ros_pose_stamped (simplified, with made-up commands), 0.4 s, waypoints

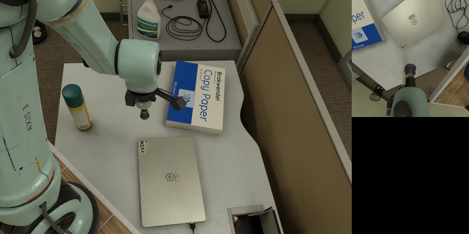R 568 -26 302, -1 -7 -100, -85 -52 5, 40. Camera 308 -278 921, 44 26 -86, 65 -75 10
pose: {position: {x: 0.5684, y: -0.0258, z: 0.3022}, orientation: {x: 0.871, y: -0.490, z: 0.012, w: 0.036}}
gripper: {position: 0.0400}

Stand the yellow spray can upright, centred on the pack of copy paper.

pose: {position: {x: 0.5555, y: 0.0734, z: 0.2971}, orientation: {x: 0.871, y: -0.490, z: 0.011, w: 0.032}}
